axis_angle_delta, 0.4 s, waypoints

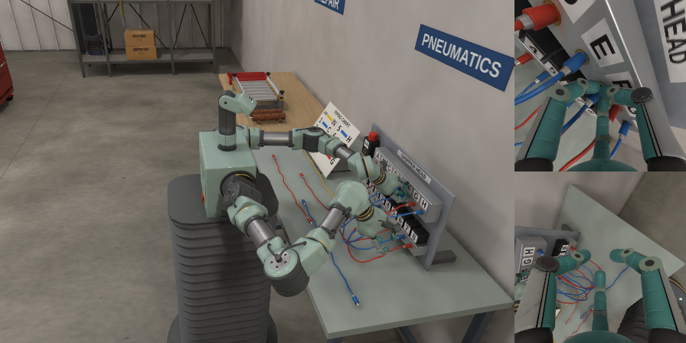R 451 -433 327, 61 0 -79, -79 0 -61, 32, tips 0 -24 146, 21 12 147, -20 12 147. L 705 -121 258, 81 1 -59, 59 0 81, 5, tips 0 7 142, 12 -2 144, -12 -1 144. Base. Camera -137 -1227 1112, 19 83 -52, 98 -20 4

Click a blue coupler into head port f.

right position: -0.1 0.0 0.0; rotation: -0.97 -0.24 0.06 0.1; gripper: 3.1; thumb: 0.0 0.0 0.1; index: 0.0 0.0 0.0; middle: 0.0 0.0 0.0
left position: -0.1 0.0 0.1; rotation: 0.71 0.65 -0.28 0.1; gripper: 0.7; thumb: 0.0 0.2 0.0; index: 0.2 -0.1 0.0; middle: -0.2 -0.1 0.0
base: 0.0 0.0 0.0
